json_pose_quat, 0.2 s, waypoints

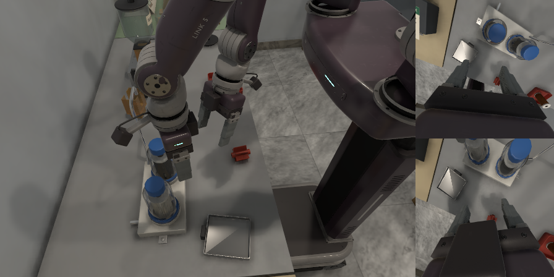R 406 62 220, 28 20 -94, 59 -81 0, 74. L 488 175 265, 0 0 -100, 27 -96 0, 70. Base. Camera 431 506 709, -1 -65 -76, -100 8 -5
{"right": {"position": [0.406, 0.062, 0.220], "rotation": [0.055, -0.937, -0.303, -0.166], "gripper": 0.074}, "left": {"position": [0.488, 0.175, 0.265], "rotation": [0.001, 0.991, 0.136, 0.000], "gripper": 0.070}, "base": [0.000, 0.000, 0.000]}

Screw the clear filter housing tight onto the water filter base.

{"done": true}
